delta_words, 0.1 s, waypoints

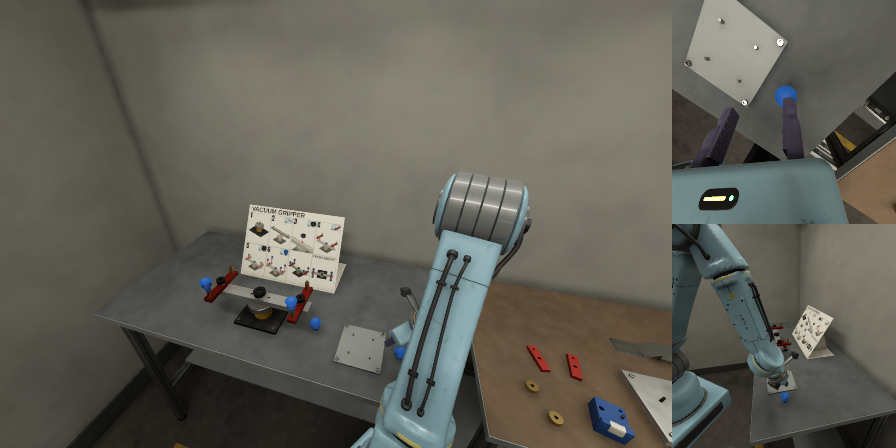R 196 638 488, -24 89 39, 86 1 50, 55. Base. Camera 747, 0 50 87, 100 0 0

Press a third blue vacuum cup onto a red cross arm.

R right 24 down 24 near 6 cw 1 B500500500
